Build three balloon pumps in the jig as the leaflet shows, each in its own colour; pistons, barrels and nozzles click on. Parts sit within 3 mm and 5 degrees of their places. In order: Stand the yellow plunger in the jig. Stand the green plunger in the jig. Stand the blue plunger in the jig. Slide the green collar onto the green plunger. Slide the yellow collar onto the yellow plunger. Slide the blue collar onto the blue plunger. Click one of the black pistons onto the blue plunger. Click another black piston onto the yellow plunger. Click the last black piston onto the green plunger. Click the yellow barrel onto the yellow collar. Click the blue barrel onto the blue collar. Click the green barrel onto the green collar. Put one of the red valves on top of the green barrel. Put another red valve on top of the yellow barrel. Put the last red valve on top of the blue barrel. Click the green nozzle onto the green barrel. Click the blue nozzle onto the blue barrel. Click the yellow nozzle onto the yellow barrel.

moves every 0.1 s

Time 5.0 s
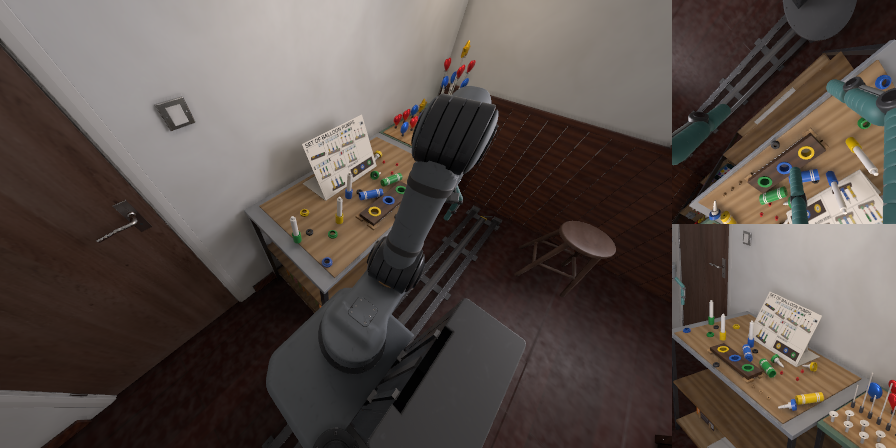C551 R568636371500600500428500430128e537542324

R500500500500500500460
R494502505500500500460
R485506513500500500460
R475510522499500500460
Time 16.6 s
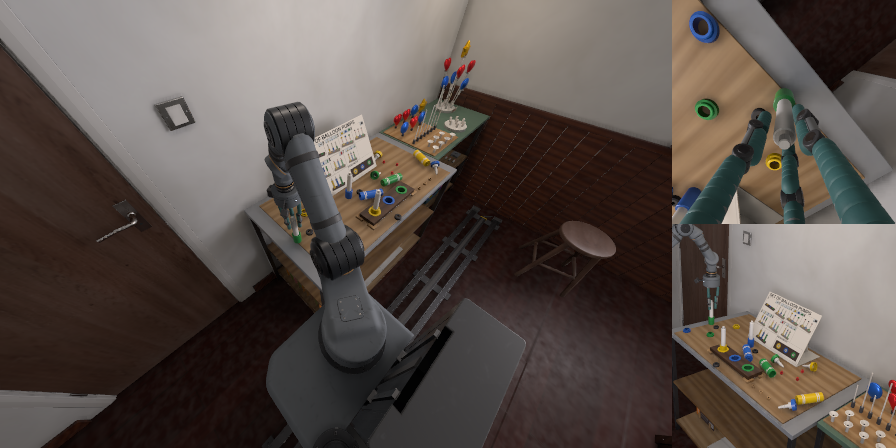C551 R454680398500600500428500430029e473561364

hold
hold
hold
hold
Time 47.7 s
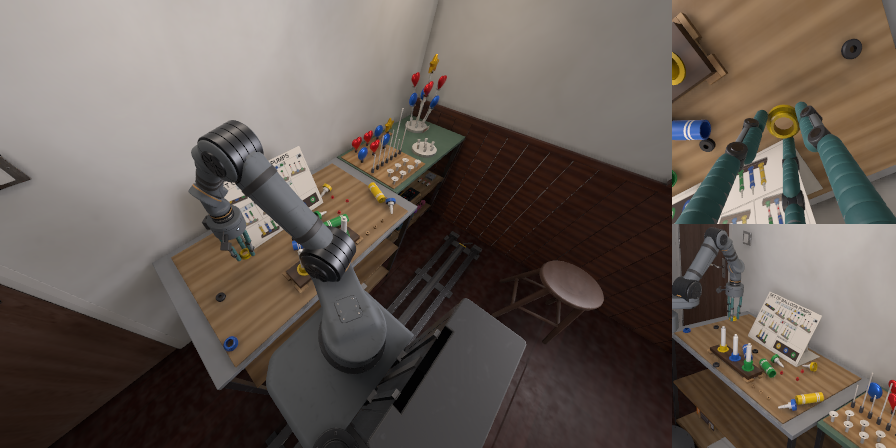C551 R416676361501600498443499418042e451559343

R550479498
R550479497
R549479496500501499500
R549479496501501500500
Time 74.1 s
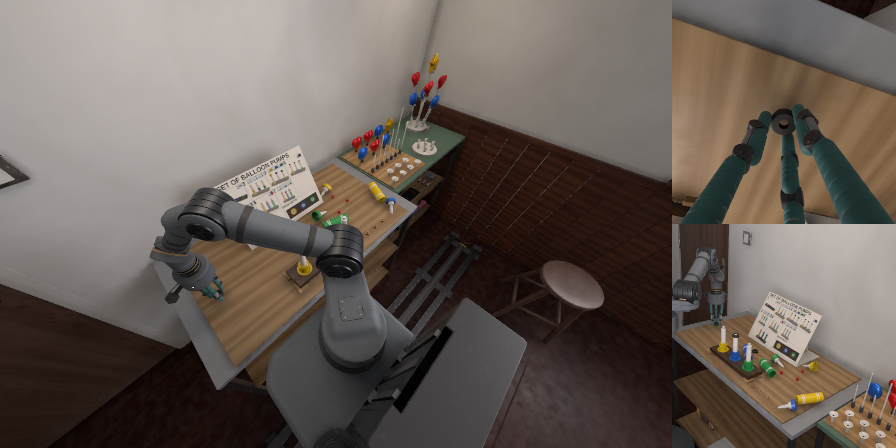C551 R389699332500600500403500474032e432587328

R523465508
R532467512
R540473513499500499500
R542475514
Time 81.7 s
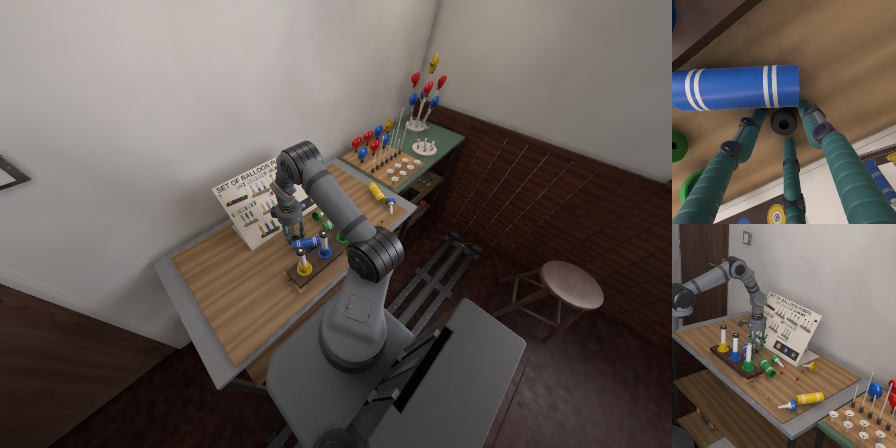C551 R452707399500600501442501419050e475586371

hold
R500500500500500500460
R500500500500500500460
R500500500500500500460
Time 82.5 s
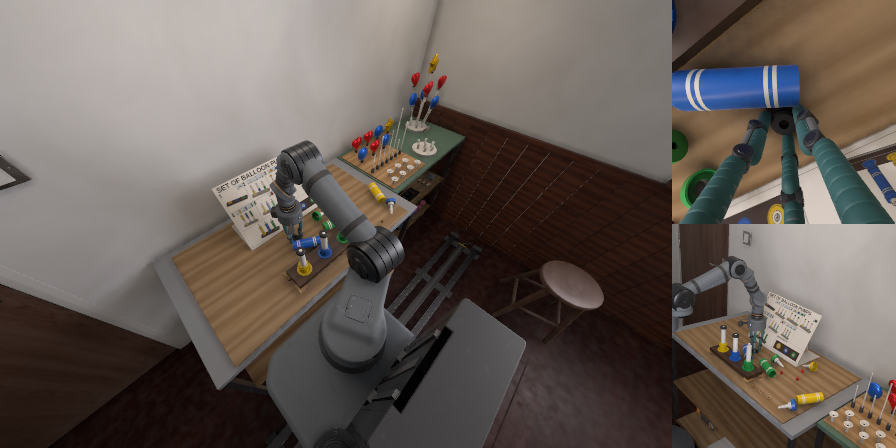C551 R452707399500600501442501419033e476586371

hold
hold
hold
R500487500
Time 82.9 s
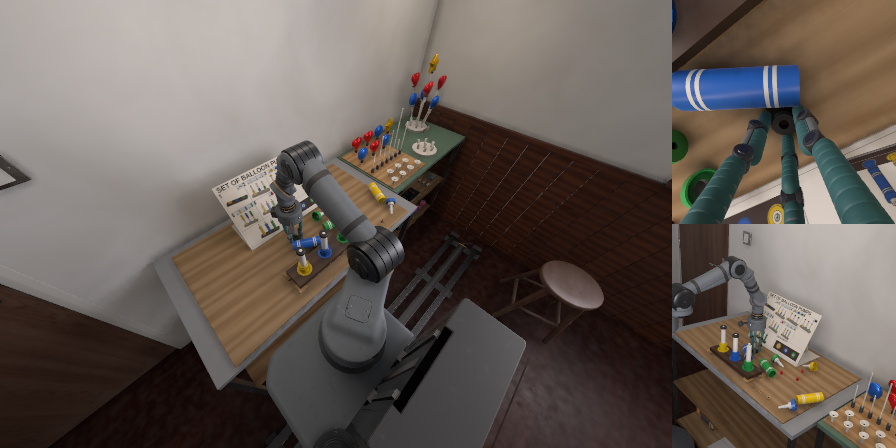C551 R452706399500600501442500419032e476586370

R502473500
R510463500
R519459500
R527460500499499500500
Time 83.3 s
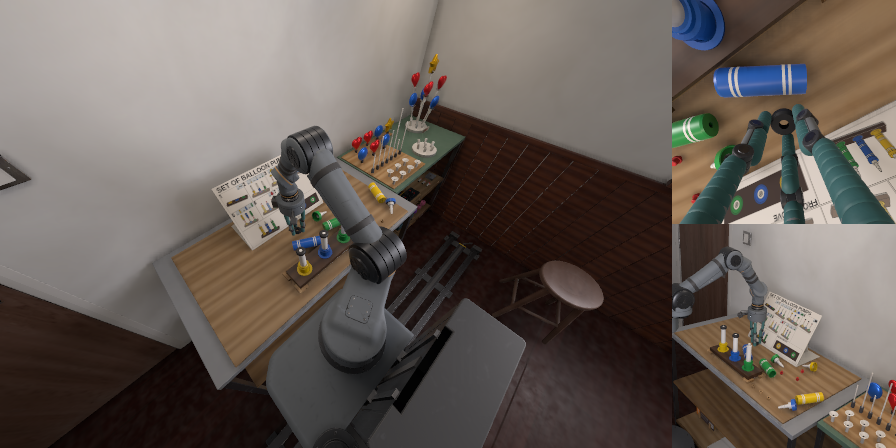C551 R457690400499600501442501418032e482575367

R533463499
R537466498
R539467497
R539468497
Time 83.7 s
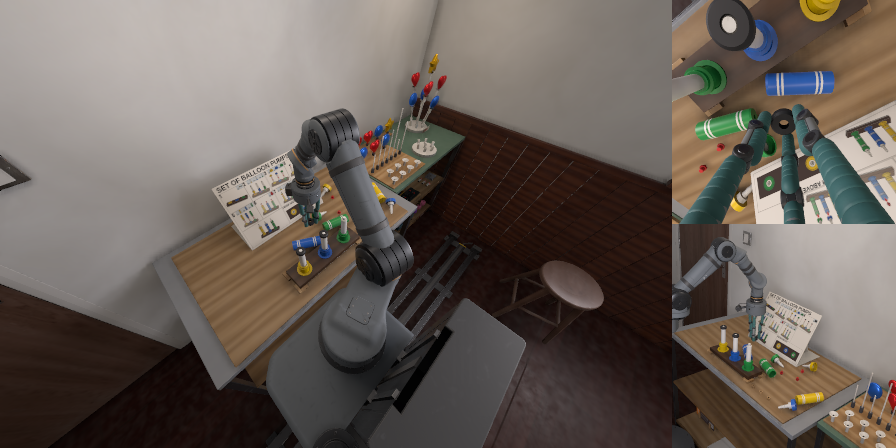C551 R473675399499600501443500418032e496563361

R540469497
R541470497
R542472497
R543478496
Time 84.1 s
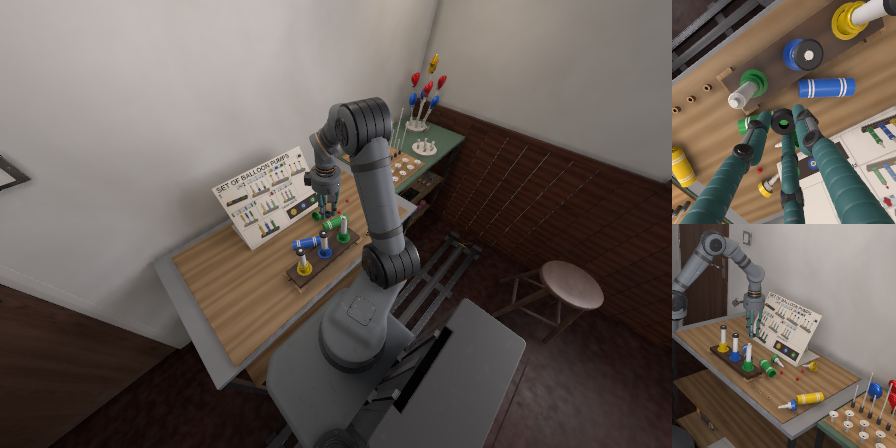C551 R491662397499600501443500418032e510554353

R543484496
R537490497500501499500
R527495498
R514498499
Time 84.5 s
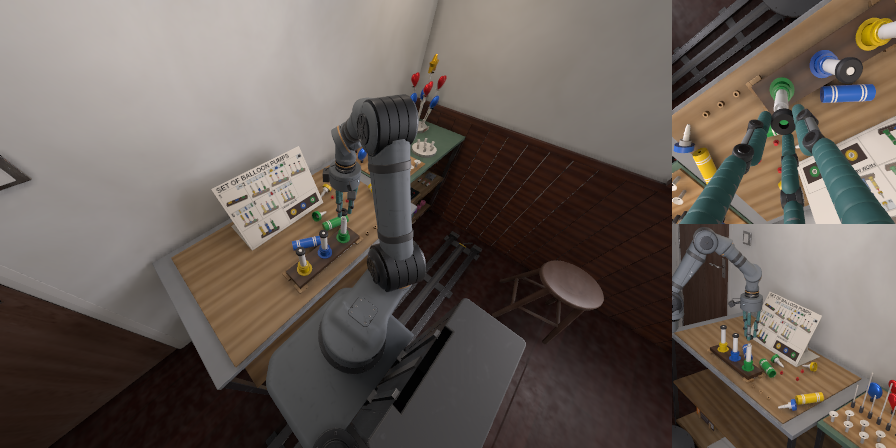C551 R505658396500600501442501419032e519551348

hold
hold
hold
R500510500
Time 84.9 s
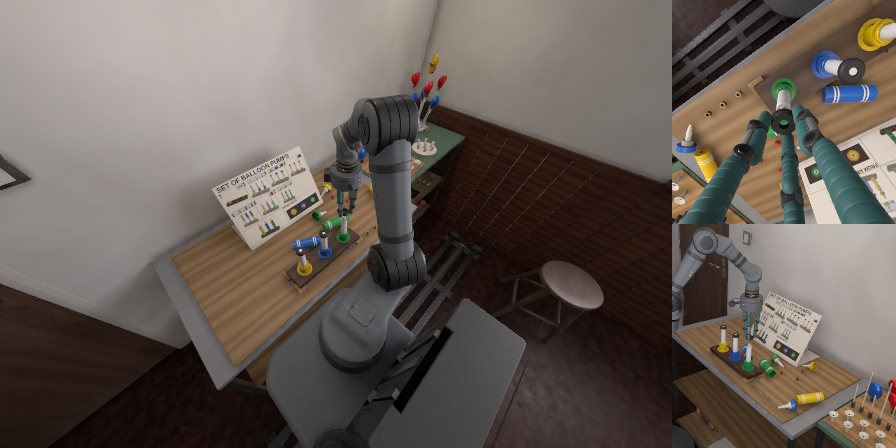C551 R506658396500600501442501419032e520550348

R500518501500500501500
R500518501e501508508
R500514500e502508505
R500513499
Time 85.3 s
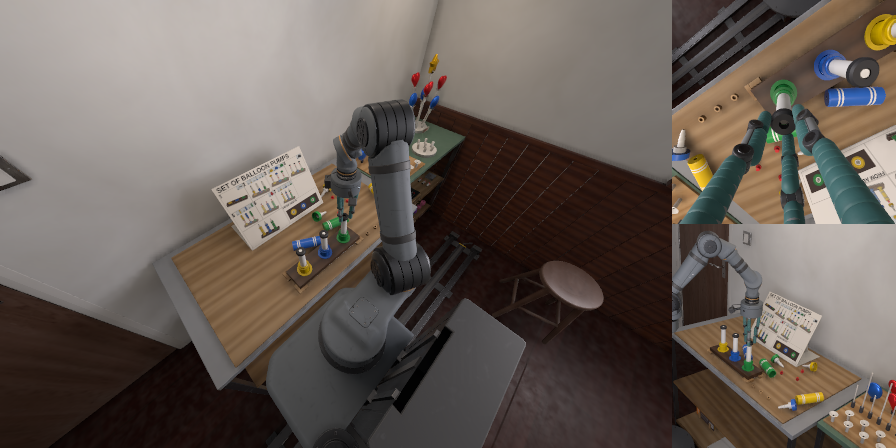C551 R506666396500600501442500419032e520554351

R500512500
R500512500
R500514500
R500515500
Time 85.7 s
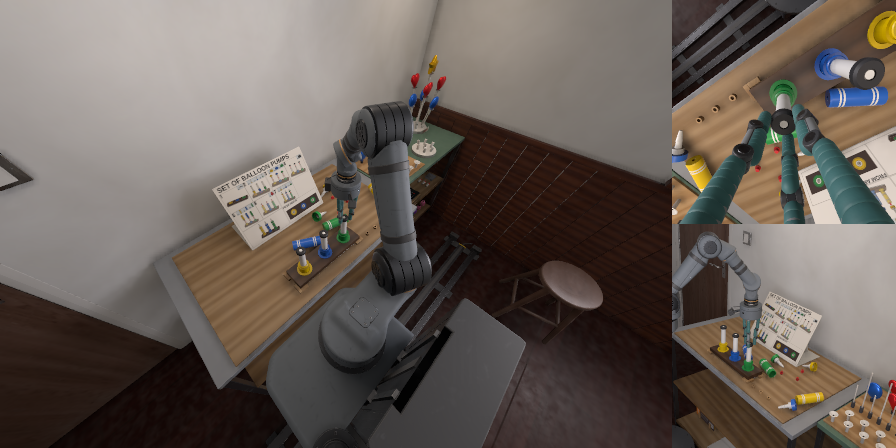C551 R505668397499600502442501419033e519555354

hold
R500509500
R500504499
R500499499
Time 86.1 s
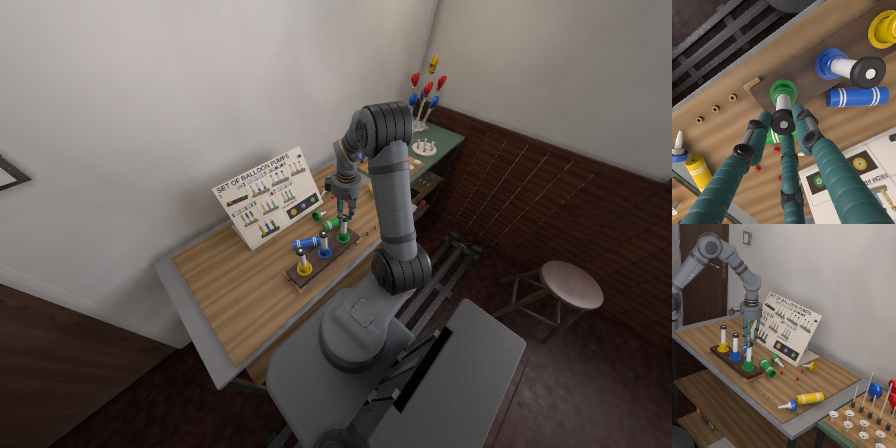C551 R506668396499600502442501419032e520555352

R500496499
R500495499
hold
hold
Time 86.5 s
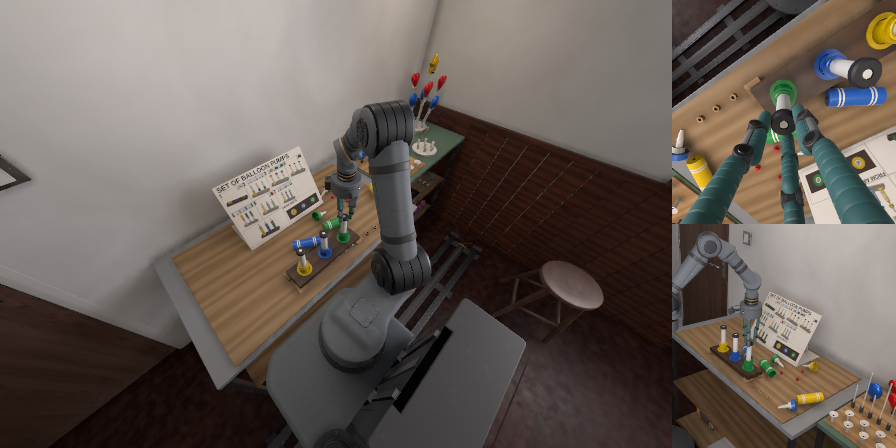C551 R506667396499600502442501419032e520554351

hold
R500503500
R500505500499500500513
hold
hold
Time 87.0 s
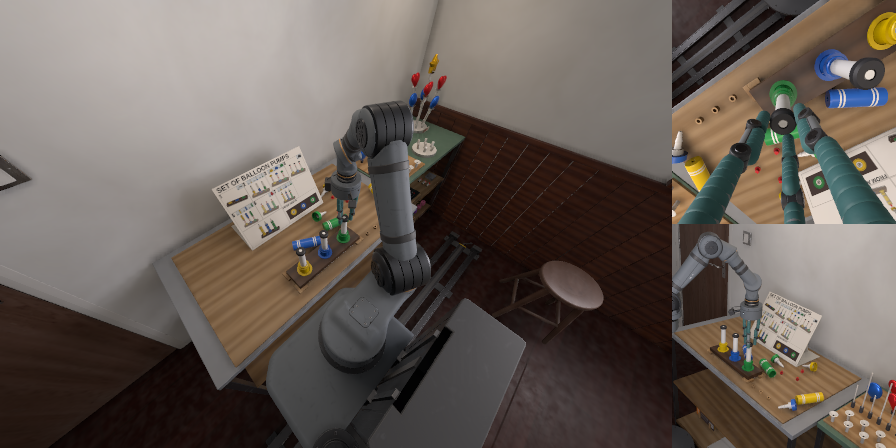C551 R506668396499600501442500419040e520555352

hold
R500498500500500500540
R499489499500500500540
R497480497500500500539
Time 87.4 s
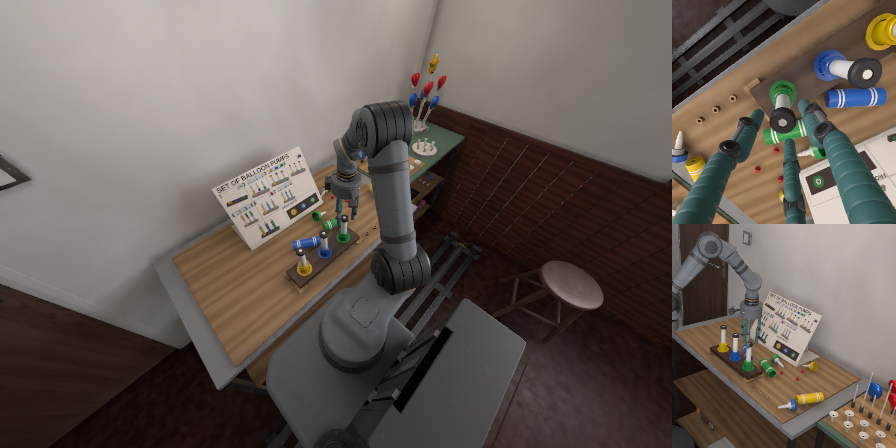C551 R505666396499600501442500419056e520554351

R490478489
R480481480
R472486473500500499500
R467491469
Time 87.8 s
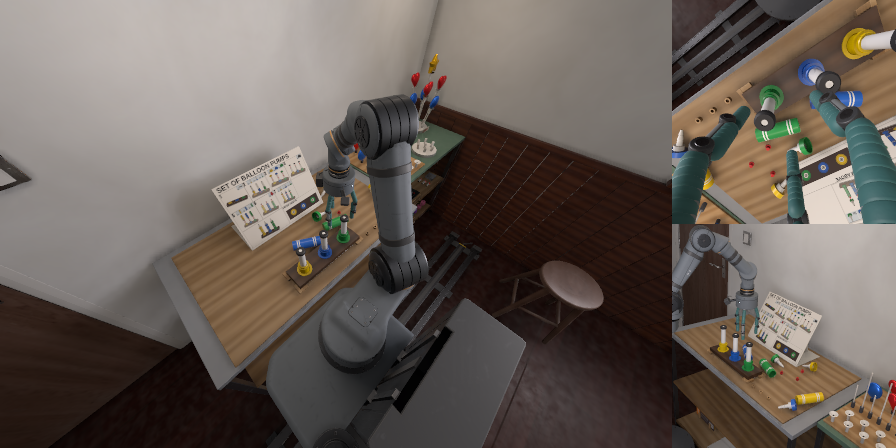C551 R498657388500600501442501419088e517549343

R465495466
R465496466
R466497466
R466497466
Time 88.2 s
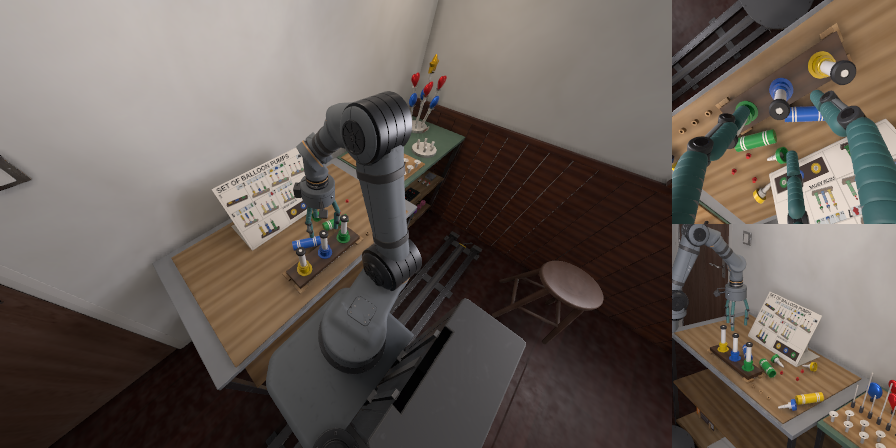C551 R482655374500600502442502419088e512545335

R466497467
R468498468
R474498474
R482499482499499501500
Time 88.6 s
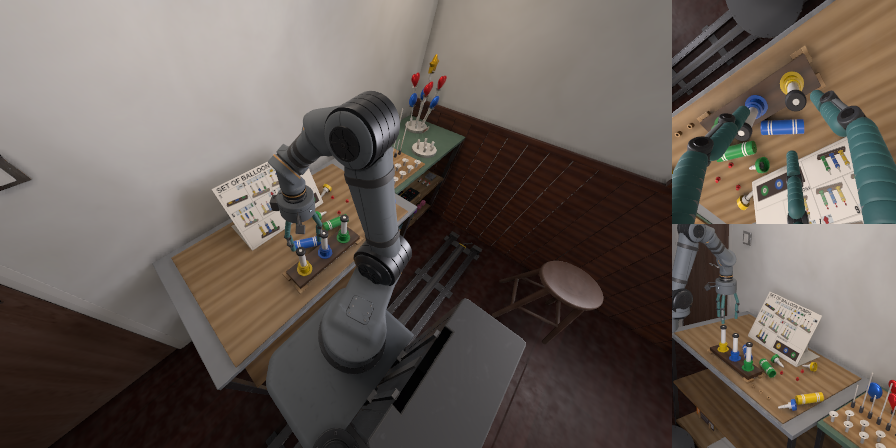C551 R469654360500600502442502419088e506544331

R491499491
hold
R500500500
hold
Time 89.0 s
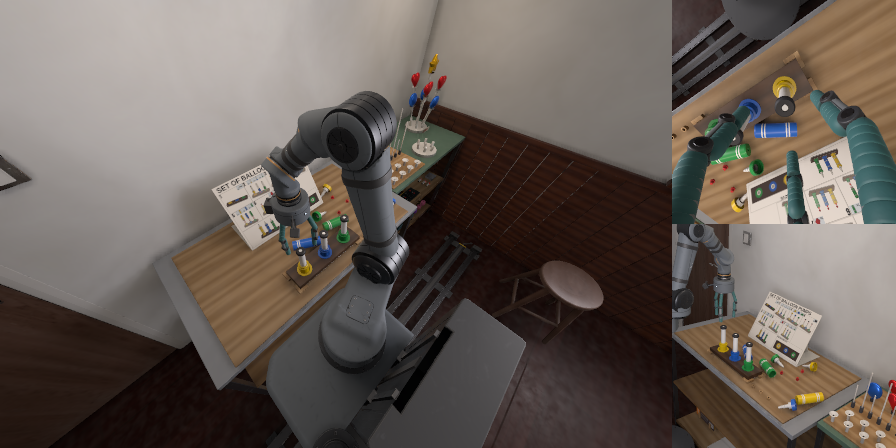C551 R466654358499600501442501418088e505544330

hold
B500496500
B500490500
B500482500
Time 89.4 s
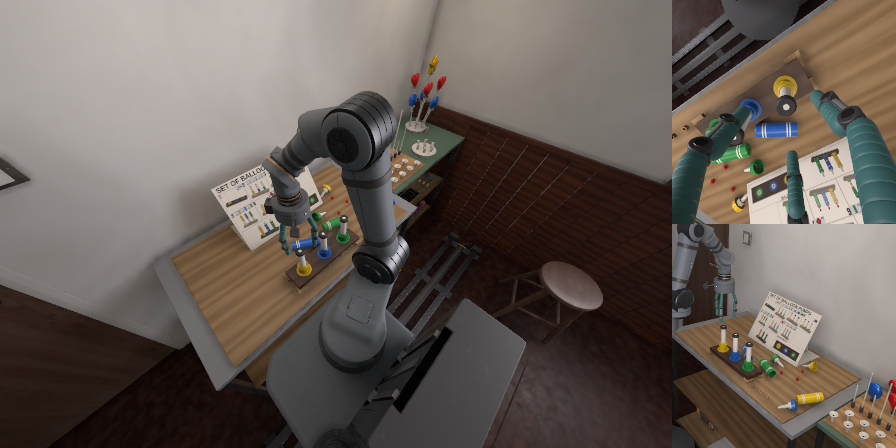C551 R466654358499600501442501418088e506544331

B499474500
B499467500
B501461500
B500455499
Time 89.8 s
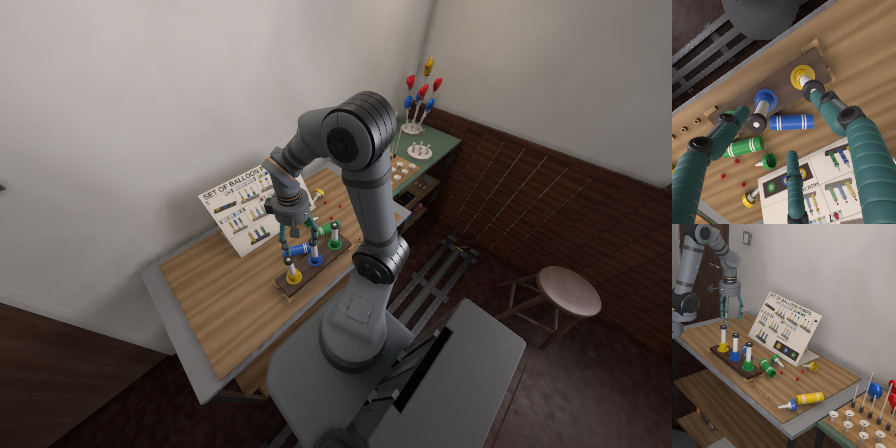C551 R466654358499600501443501418088e505544331

B499450499
B500445500
B500440500
B500436500
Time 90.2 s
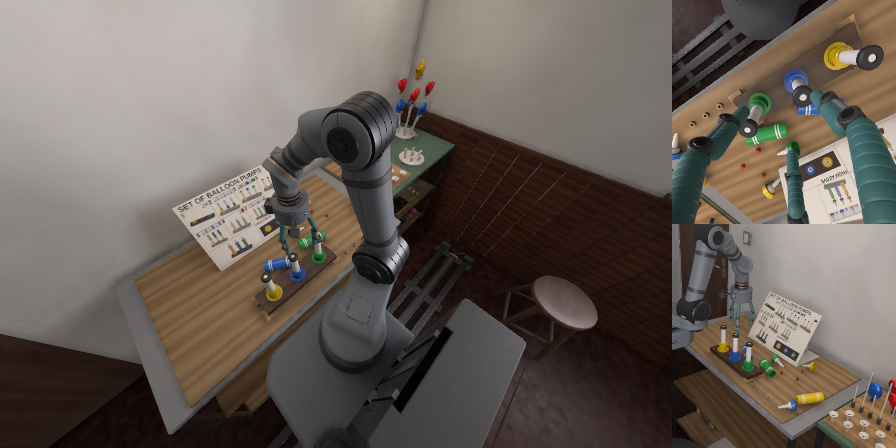C551 R466654358499600501443501418088e506544330

B500433500
B500431499
R500500500 B500430499
B500429500
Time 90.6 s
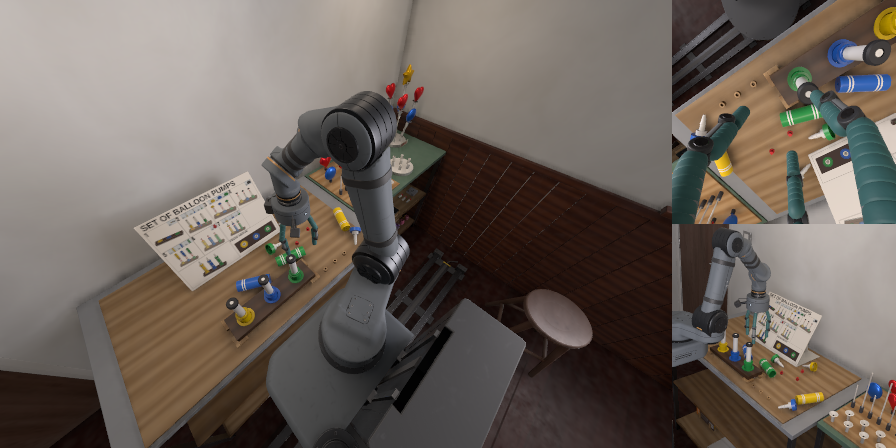C551 R466654358499600501443500418088e505544330

B500429500
B500429500
B500431499
B500434499
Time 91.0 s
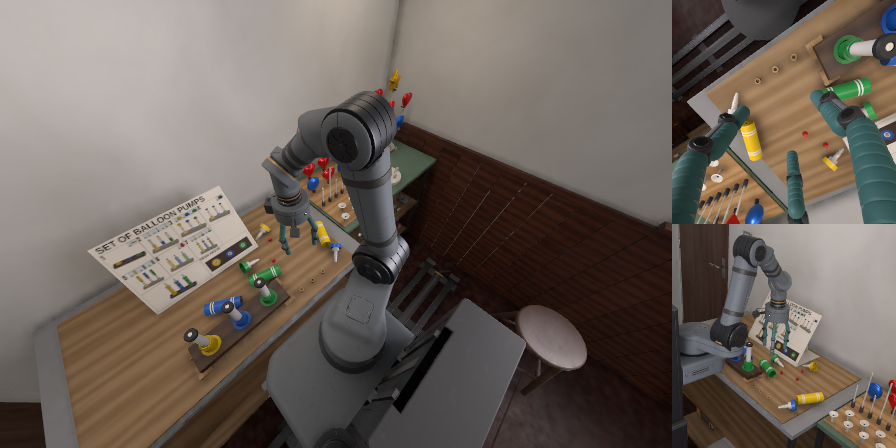C551 R466654358499600501443500418088e505544330

B500437500
B500440500
B500445500
B500450500
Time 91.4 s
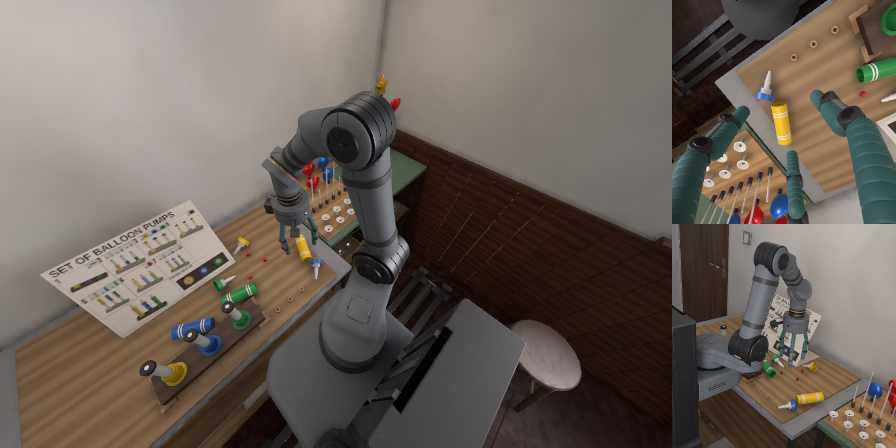C551 R466654358499600501443500418088e505544330

B500455500
B500461499
B500468499
B500476500
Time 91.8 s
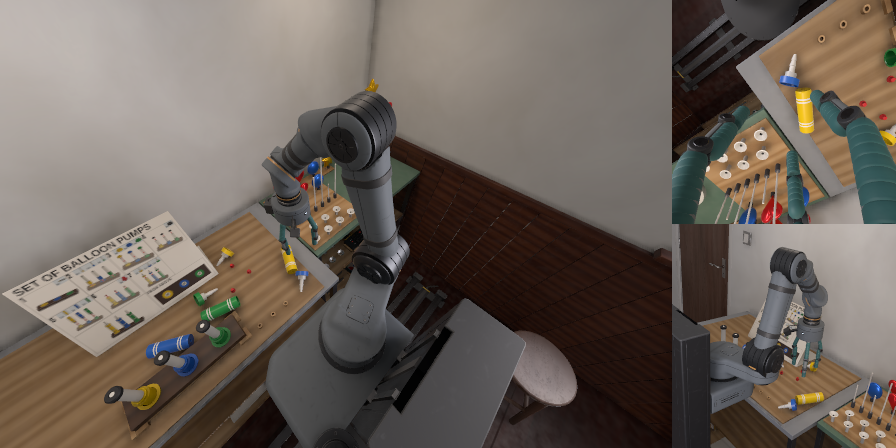C551 R466654358499600501443500418088e505544330

B501483500
B501490500
hold
hold
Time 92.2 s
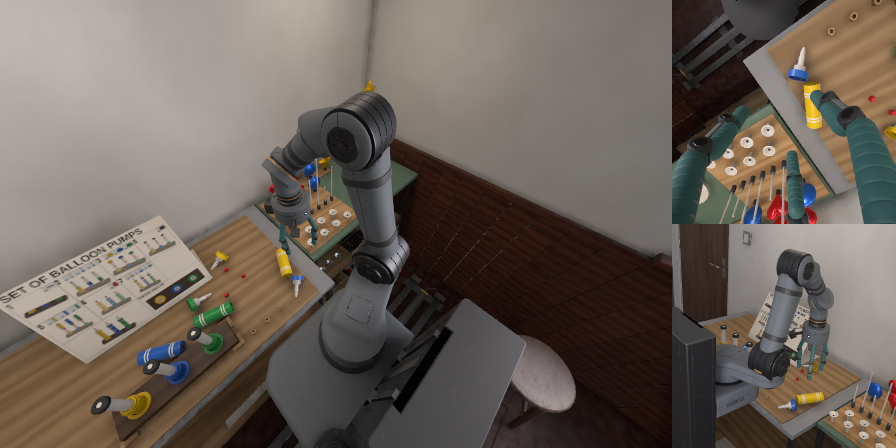C551 R466654358499600501443500418088e505544330

hold
hold
hold
hold
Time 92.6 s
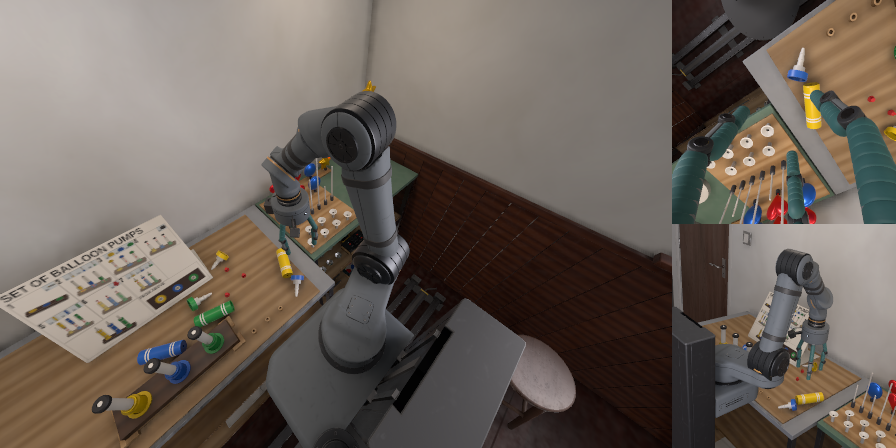C551 R466654358499600501443500418088e505544330

hold
hold
hold
R493510502500496500500
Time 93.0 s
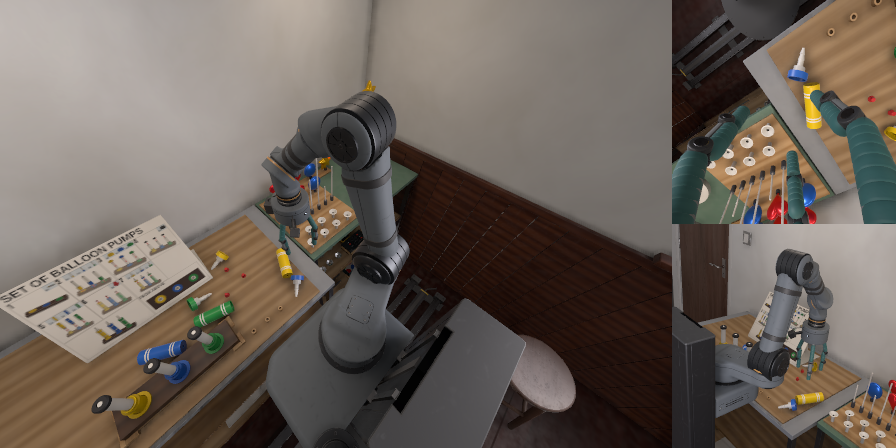C551 R466654358499600501443500418088e505544330

R486521503500492500500
R478531504499489499500
R474537505499487500500
R473540506500485500500
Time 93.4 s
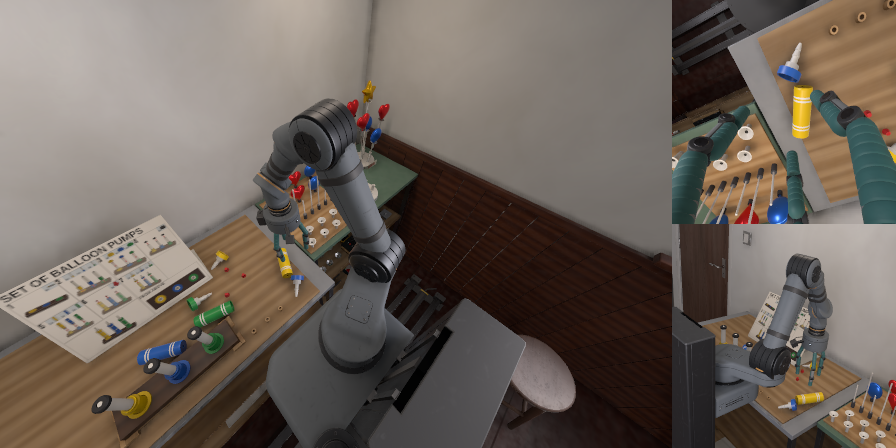C551 R457669360500600499458500409088e492549338

R474539506501485500500
R474538505501486501500
R475537505500487501500
R480530504500489501500
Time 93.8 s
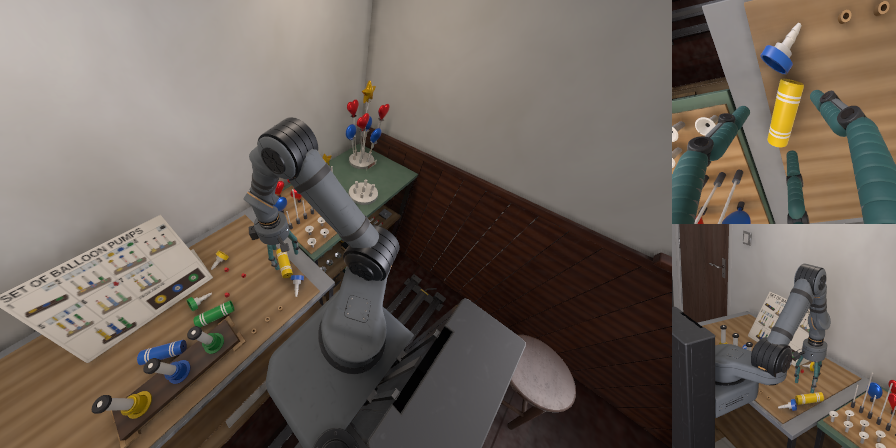C551 R446686362501600499478499402088e475560345

R485521503501492501500
R492510501501496501500
R498503500
hold
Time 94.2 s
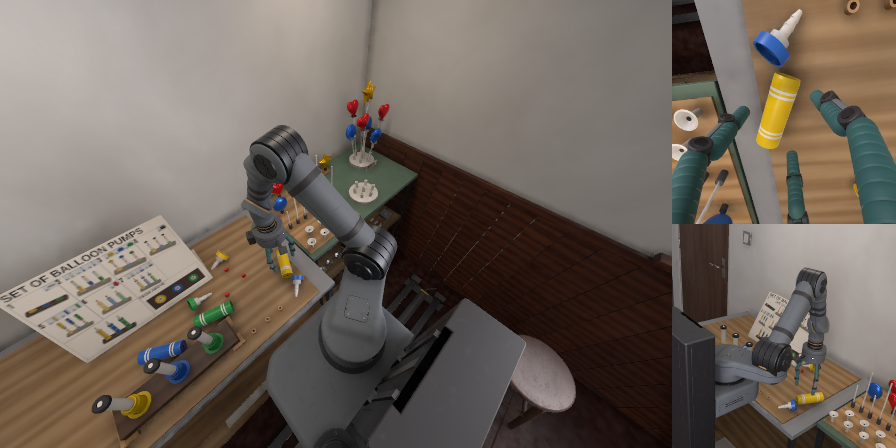C551 R443690363500600500484500401088e469565347

hold
R500513500
R500526500
R500532501e490525507
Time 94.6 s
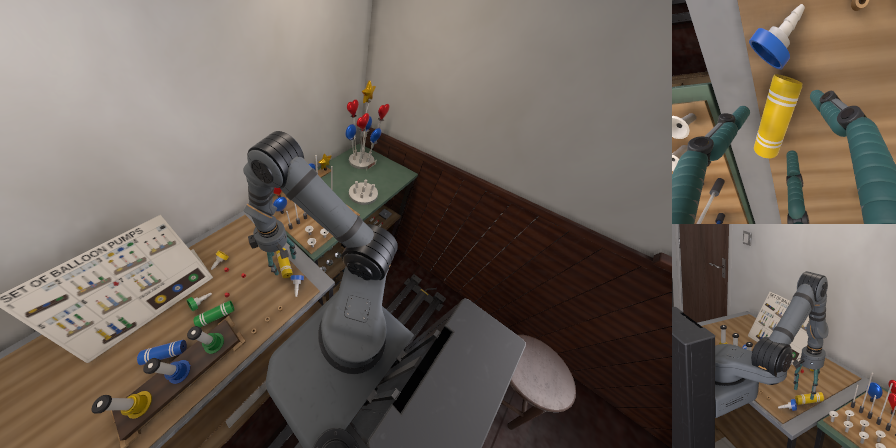C551 R443697363500600500484500401088e467569349

R500530501e491524506
R501524500
R500516500
R499508500
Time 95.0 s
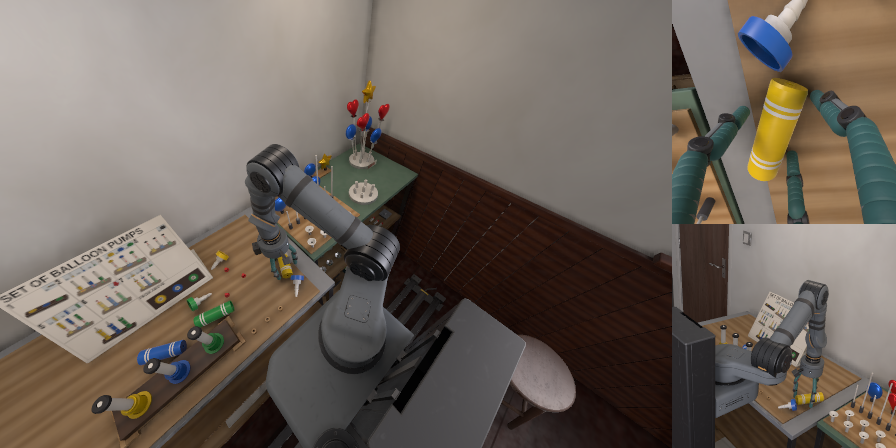C551 R443706363500600500483500401088e463577351

hold
hold
hold
R500500500500499500460
